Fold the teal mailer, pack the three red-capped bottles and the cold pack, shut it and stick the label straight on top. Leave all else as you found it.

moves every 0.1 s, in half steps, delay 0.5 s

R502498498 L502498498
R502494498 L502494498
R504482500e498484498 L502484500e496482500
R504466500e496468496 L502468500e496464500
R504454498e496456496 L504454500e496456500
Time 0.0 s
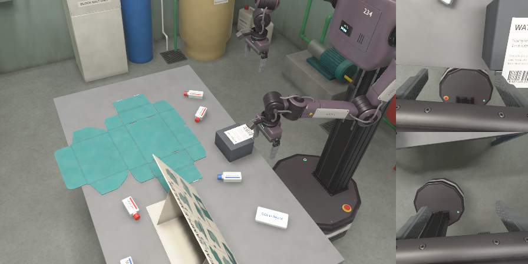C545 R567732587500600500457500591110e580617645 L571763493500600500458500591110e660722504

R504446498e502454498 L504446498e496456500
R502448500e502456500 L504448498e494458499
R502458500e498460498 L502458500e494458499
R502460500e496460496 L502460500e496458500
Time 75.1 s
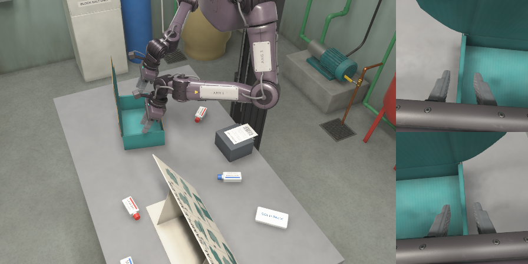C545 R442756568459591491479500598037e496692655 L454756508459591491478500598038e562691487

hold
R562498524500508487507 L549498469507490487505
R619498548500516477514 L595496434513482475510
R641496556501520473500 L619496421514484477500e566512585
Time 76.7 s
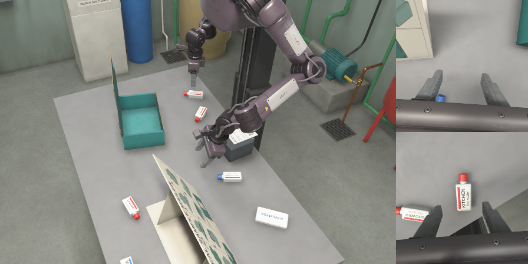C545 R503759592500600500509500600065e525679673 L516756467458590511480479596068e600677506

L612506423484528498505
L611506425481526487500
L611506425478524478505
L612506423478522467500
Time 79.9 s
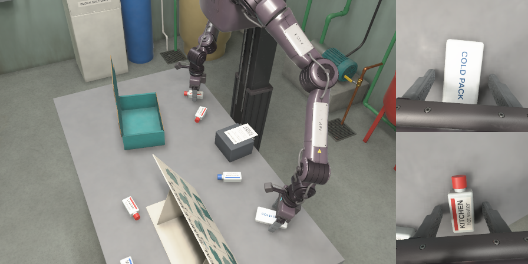C545 R505782592500600500513500599062e536682663 L574782426475597507528500596075e595665477

R499496502500500500495 L499494502500500500494
R499482502 L499480502
R499464502 L499462502
R501444503 L501442503e533474516
R499426502 L501424504
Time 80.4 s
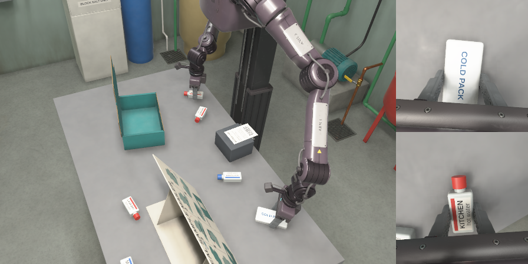C545 R505782592500600500513500599035e536682663 L574782426475597507528500596058e595665477

R497414501 L499412504
R497416501 L499412504e530476523
R499448502 L499444502e515496518
R499484502
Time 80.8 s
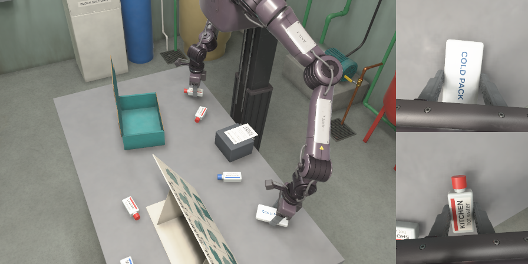C545 R505774592500600500513500599035e534680667 L574774425475597507528500596058e600661479

L498500499
hold
R499500502
hold
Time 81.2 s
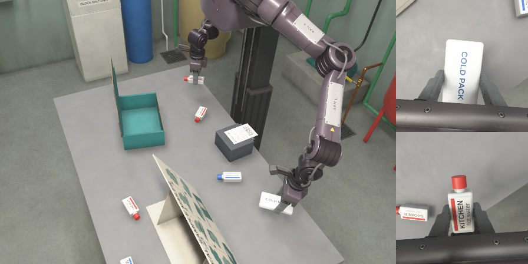C545 R505758593500600500513500599035e522678674 L574758426475597507528500596058e607656484

R498500506
hold
hold
hold
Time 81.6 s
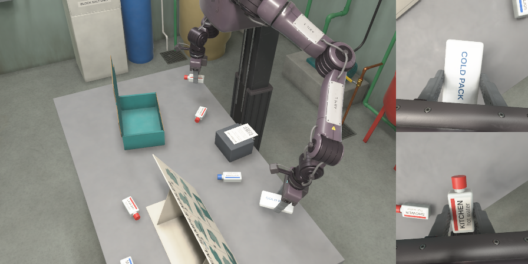C545 R505758592500600500513500599035e522679674 L574758426475597507528500596058e607656484

B500504497
B500514487
B501526475
B501533469
B501532471
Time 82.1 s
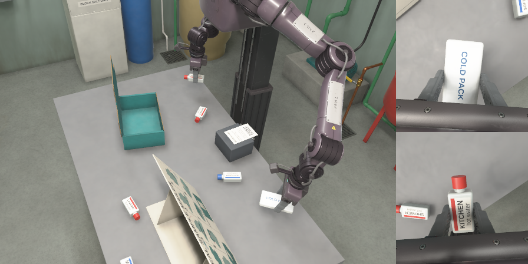C545 R505758593500600500513500599035e522678674 L574758426475597507528500596058e607656484

B500522480
hold
hold
hold
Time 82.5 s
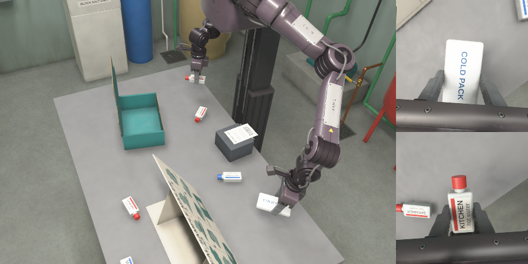C545 R508758589500600500518500598035e531678666 L568757419476597508533501595058e604656471

hold
hold
L501506488
hold
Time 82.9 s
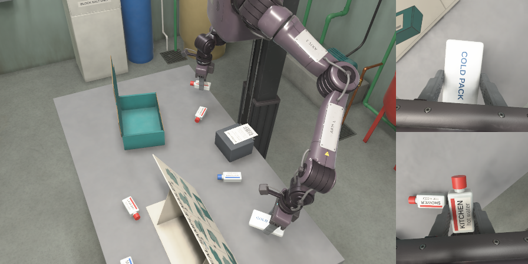C545 R512758580500600501523499597035e538678661 L564759407476596510537499593058e603656464

hold
hold
hold
R445498482500490500500
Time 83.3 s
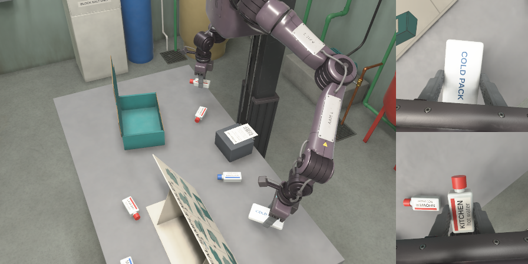C545 R511758583500600500523500597035e536679662 L564757410476597509537500593058e602656464

R389494456500478500500 L495498505
R369490447500474500500 L465500533500496500500e506528532
R371492448500476500500 L434498566500490500500e515540557
R371492454498476500500 L424494584500488500500e516534560
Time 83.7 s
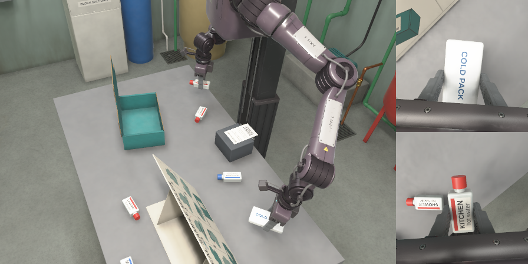C545 R511758582500600500523500597035e537678661 L564758409476597510537500593058e602656464

R373492457498476500500 L423492588500490500500
R374492453500476502500 L425494587500490500500
R376496451500476502500 L424494582500490502500
R393524457498478501500 L424496582501490502500
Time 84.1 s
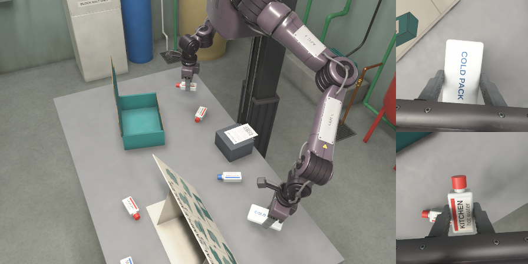C545 R489757573500600501507499600035e536690644 L559758414476597509535500594058e604661471

R418560466498484501500 L426496585502488500500
R457590483500492502500 L426494585500490500500
R490602498 L427494587500490502500
R505586505 L427494587500490502500
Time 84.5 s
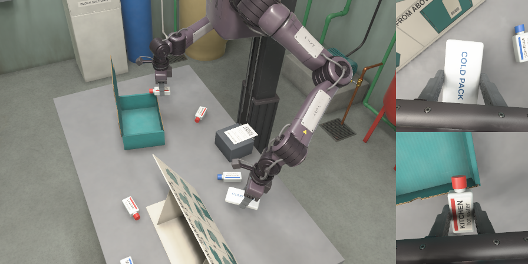C545 R461755562500600500489500599035e523699622 L542757433476597506527500596058e606666481

R505556505500500502510 L428494585500490500500e473538526
R503526505 L426496583500490500500
R501508502 L424496582502488500500
L426496585502488500500
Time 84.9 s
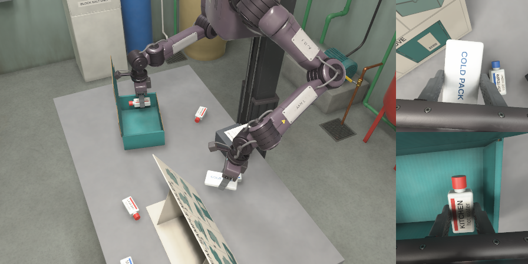C545 R446770555501600500479500598035e516700609 L524756450475597505519500598058e603672487

R501490502 L426496585500490502500
R501440504 L426496585500490502500
R505390505500498500500 L428496585500490500500
R527382507498490501500 L428496585500490500500
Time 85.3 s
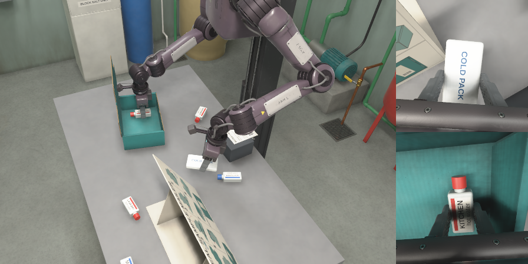C545 R446781556500600500479500598035e515700608 L508756469475597503510500599058e597680493

R555402511495478505506 L426496583500490502500
R593446516494460509500 L426496583500490502500
R623490520491446510505 L428496583500490500500
R634510523491442512500 L428496585500490500500
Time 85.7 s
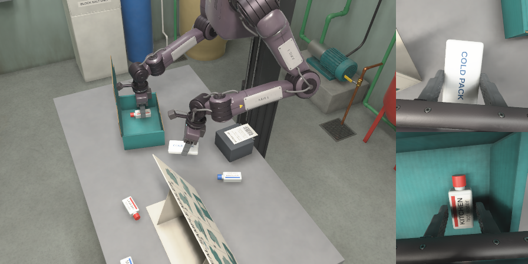C545 R446772556500600500479500598045e517700611 L490755487474597501502500600058e588687495

R634510523489442512505 L427496587501490502500
R635510521489440512500 L425496587501490502500
R634510516489440512505 L426498585500490500500
R633512518489442512500 L426504583500490500500
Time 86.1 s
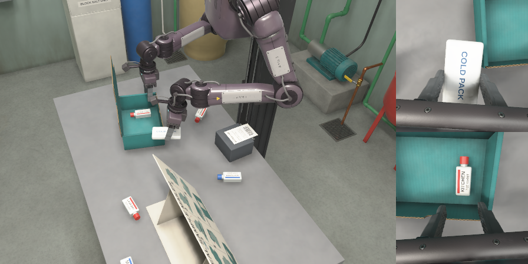C545 R461755558495600495457502590056e531697627 L474755505475597498494500600058e572694488

R627510519489446510500 L432516578502490500500
R581506514494466507500 L454550553502492500500
R532502504 L479584526
L496592507
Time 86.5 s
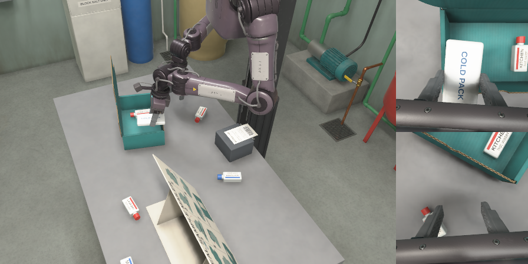C545 R491758563491598484421503562066e534685654 L457754523474597496485500599058e550698489

L502580499501500502500
L507560498
L504540499500500500510
L502518500500500500508
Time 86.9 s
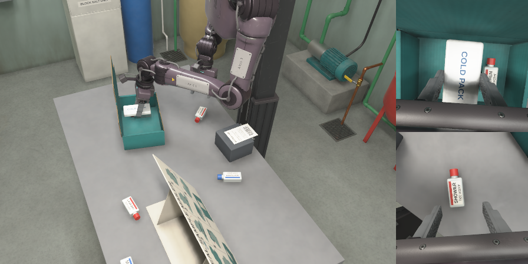C545 R511760567491596475406500534066e524679664 L444763538476597494479501598058e534698496

hold
L504498499
hold
hold
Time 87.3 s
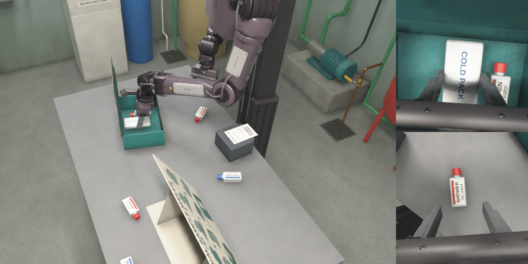C545 R511760566491596475406500534066e524679664 L444779538475597494479500598058e532698498

hold
hold
hold
hold
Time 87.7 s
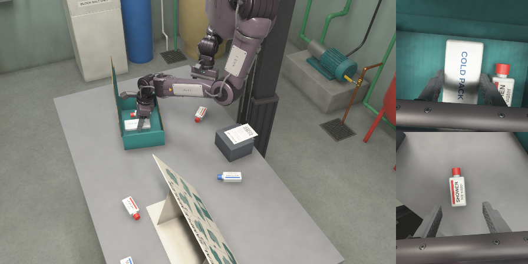C545 R511760566491596475406500534066e524679664 L444780538475597494479500598058e531698498

L502500499
hold
L502490499
L502442500
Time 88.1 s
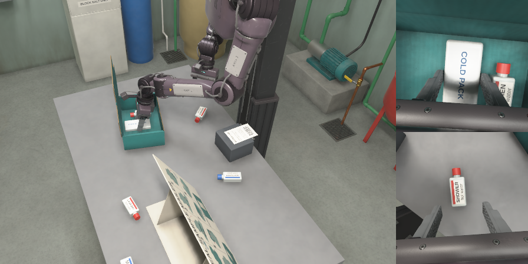C545 R511760566491596475406500534066e524679664 L444780538475597494479500598066e531698498

L503396497500498500500
L507382479500488500500
L516396452500474500500
L527438416500454500500
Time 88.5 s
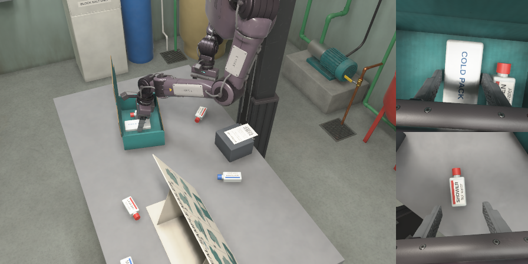C545 R511760566491596475406500534066e524679664 L444780538475597494479500598066e532698498

L537480383500436500500
L540498370500426500500
L542500368500424500500
L544502371498426500500
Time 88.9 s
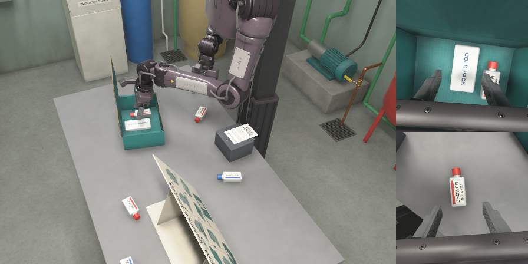C545 R511760566491596475406500534066e524679664 L445757533475597492469500595066e538698494

L543502373498426500500
L542502372498426500500
L535502373500426500500
L510504377500426500500
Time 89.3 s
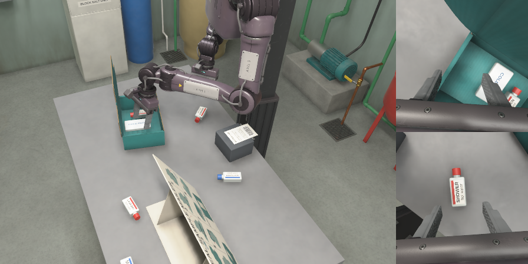C545 R511760566491596475406500534066e524679664 L453754507483597481426500567066e548698487

L480510380498428500500
L456512384498430500500
L443512387498430500500
L438510390498430500500
